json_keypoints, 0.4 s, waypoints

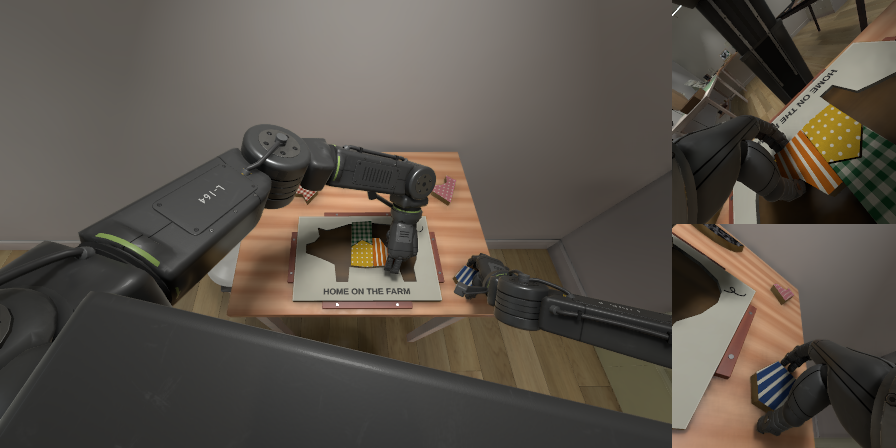R 382 -256 19, 0 0 -100, 99 -15 0, 68, tips 13 -1 105, 20 79 105, 5 80 105, -9 34 55, -18 33 50. L 395 -60 27, 0 3 -100, 99 13 0, 42, tips 13 -11 104, 20 -66 105, 5 -65 105, -8 -36 47, -18 -35 43. Base. Head 12 60. Camera 119 12 630, 49 11 -87, 21 -98 0
{"right": {"points": [381.9, -256.0, 139.2, 338.5, -249.1, 19.2, 425.4, -262.3, 19.3], "thumb": [12.5, -1.2, 104.6], "index": [19.8, 79.0, 105.3], "middle": [4.7, 79.6, 105.4], "ring": [-8.7, 33.9, 55.3], "little": [-18.3, 32.9, 49.8]}, "left": {"points": [395.2, -64.3, 147.4, 425.9, -56.6, 27.5, 364.4, -64.4, 27.3], "thumb": [13.3, -11.1, 104.5], "index": [20.2, -66.0, 105.1], "middle": [5.3, -65.4, 105.1], "ring": [-8.1, -35.8, 47.2], "little": [-18.3, -34.8, 42.6]}, "base": [0.0, 0.0, 0.000], "head": [0.210, 1.046]}

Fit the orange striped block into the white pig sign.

{"right": {"points": [382.0, -256.1, 139.3, 346.1, -250.6, 19.3, 417.9, -260.9, 19.3], "thumb": [12.7, 6.6, 104.6], "index": [19.8, 70.2, 105.3], "middle": [5.5, 70.7, 105.4], "ring": [-8.7, 33.9, 55.0], "little": [-17.6, 33.0, 49.0]}, "left": {"points": [395.3, -64.4, 147.2, 428.2, -56.3, 27.4, 362.2, -64.7, 27.1], "thumb": [13.2, -8.2, 104.7], "index": [20.3, -68.8, 105.3], "middle": [5.4, -68.1, 105.3], "ring": [-8.2, -35.5, 47.4], "little": [-18.0, -34.9, 42.6]}, "base": [0.0, -0.2, 0.000]}
